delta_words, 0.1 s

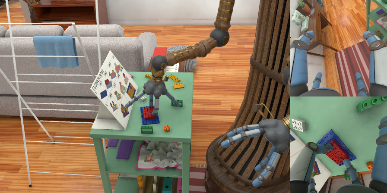R -31 1060 1413, -17 98 -3, 17 0 -98, 59, tips 0 -40 180, 146 0 158, 0 38 180, -146 0 157. L 287 826 788, -75 65 -7, -16 -8 98, 195, tips 0 110 179, 110 0 179, 0 -110 179, -110 0 179. Base. Camera 1869, -4 57 82, 100 7 0

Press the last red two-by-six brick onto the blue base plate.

R up 14 away 1 cw 2 open 12t500494500i500500500m500508500r500500500 L down 1 away 1 B500500500
